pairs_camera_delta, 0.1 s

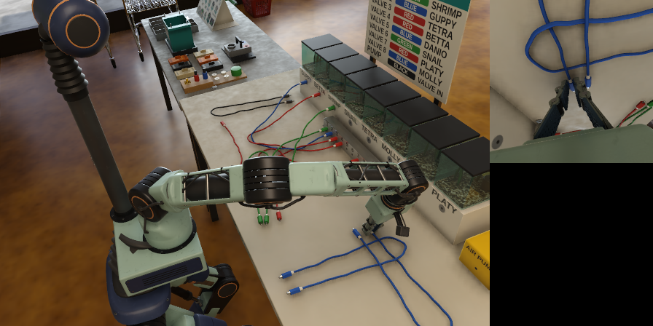R 361 185 1148, -4 53 85, -91 32 -24, 14. Base. Camera 929, -10 -77 -63

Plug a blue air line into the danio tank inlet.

position x=+0 y=-2 z=-2 grip=-14 | base forward=+0 left=+0 turn_left=+0.0
